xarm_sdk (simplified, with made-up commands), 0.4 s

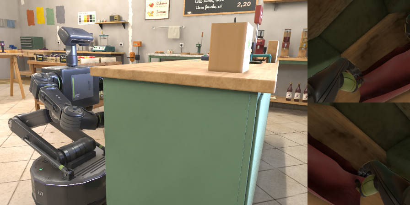R 575 -18 415, 0 1 -100, 100 0 0, 10, tips 17 43 118, 21 65 123, 4 72 123, -12 76 122, -28 77 109. L 571 211 450, 16 1 -99, -99 -1 -16, 0, tips 16 -39 124, 22 -53 126, 4 -53 125, -13 -47 122, -27 -49 110. Camera 1068 -929 948, -46 86 -23, 88 48 2
right.set_servo_cartesian([575.5, -17.8, 414.8, -179.8, -0.8, 90.0])
right.set_gripper_position(93)
right.move_thumb(16.9, 43.1, 118.2)
right.move_index(20.6, 64.9, 123.0)
right.move_middle(4.3, 72.1, 123.5)
right.move_ring(-12.3, 75.9, 121.9)
right.move_little(-27.9, 77.3, 109.1)
left.set_servo_cartesian([570.8, 210.7, 450.3, -170.7, 0.3, -89.6])
left.set_gripper_position(0)
left.move_thumb(15.7, -38.9, 123.6)
left.move_index(21.8, -53.0, 125.7)
left.move_middle(4.4, -52.7, 124.8)
left.move_ring(-12.5, -47.4, 122.0)
left.move_little(-27.4, -49.4, 109.6)

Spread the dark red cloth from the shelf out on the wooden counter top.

right.set_servo_cartesian([581.4, -17.6, 414.0, -179.8, -0.8, 90.0])
right.set_gripper_position(172)
right.move_thumb(15.1, 29.4, 123.7)
right.move_index(20.3, 63.4, 123.5)
right.move_middle(4.4, 66.3, 124.8)
right.move_ring(-12.3, 62.9, 121.9)
right.move_little(-28.0, 64.6, 109.2)
left.set_servo_cartesian([570.7, 210.7, 450.5, -170.7, 0.3, -89.6])
left.move_thumb(15.7, -48.2, 120.3)
left.move_index(20.9, -46.6, 123.4)
left.move_middle(4.5, -50.4, 123.8)
left.move_little(-27.3, -49.3, 109.5)
